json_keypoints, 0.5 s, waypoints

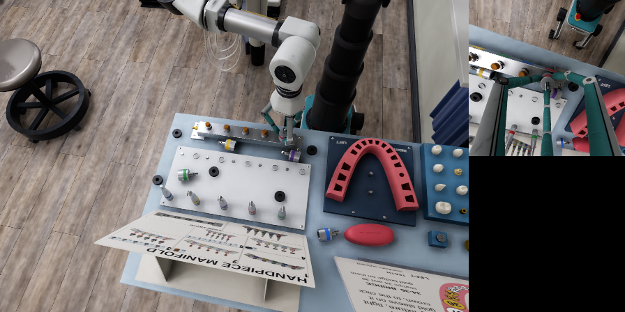R 418 -173 51, 0 0 -100, 19 98 0, 25, tips 0 -17 199, 18 8 199, -17 10 199. Base. Camera 905 -146 868, -42 -17 -89, -22 97 -8
{"arm": {"points": [417.9, -172.9, 170.6, 413.6, -194.9, 50.5, 422.2, -150.3, 50.6], "thumb": [0.0, -16.9, 198.6], "index": [18.4, 8.4, 198.9], "middle": [-17.3, 10.4, 198.8]}, "base": [0.0, 0.0, 0.000]}

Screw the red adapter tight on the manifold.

{"arm": {"points": [416.9, -171.8, 170.1, 402.5, -173.9, 50.1, 431.6, -168.6, 50.2], "thumb": [0.0, 7.8, 189.0], "index": [-17.6, -7.0, 182.8], "middle": [16.1, -9.7, 182.6]}, "base": [0.1, 0.5, 0.000]}
